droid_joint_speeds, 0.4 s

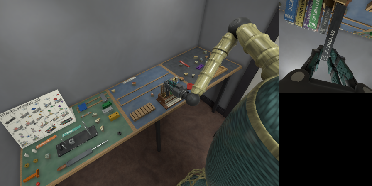R joints 99 44 35 132 -19 95 -49, 673 -230 234, 99 -10 -13, 10 99 1, 24. Torso joints 824. Base. Camera 135 365 954, 60 -37 -71, -61 -78 -11

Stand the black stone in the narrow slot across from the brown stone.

[-0.24, -0.14, -0.06, -0.20, -0.41, 0.40, 0.10, 0.87, 0.000, 0.000, 0.000, 0.000]
